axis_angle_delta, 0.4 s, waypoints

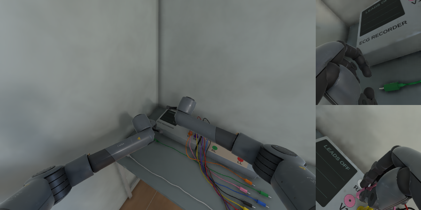R 741 -142 121, 10 -5 -99, 95 -30 11, 2, tips 17 37 123, 24 57 125, 6 55 124, -14 43 56. L 650 53 57, 0 -1 -100, -99 16 0, 8, tips 17 -29 108, 25 -63 109, 6 -44 75, -13 -40 67. Base. Camera 137 2 668, 80 2 -61, 3 -100 0

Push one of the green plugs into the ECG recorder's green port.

right position: 0.1 0.0 -1.5; rotation: 0.37 -0.93 -0.04 0.4; gripper: 0.0; thumb: 0.3 2.3 -0.9; index: -0.1 -1.4 -0.5; middle: 0.0 -1.1 -0.5; ring: 0.0 0.0 0.0
left position: 0.0 -0.8 -2.4; rotation: -0.36 0.82 -0.44 0.4; gripper: 0.8; thumb: 0.0 0.0 0.0; index: 0.0 -0.1 0.0; middle: 0.0 0.0 0.0; ring: 0.0 0.0 0.0
base: 0.0 0.0 0.0
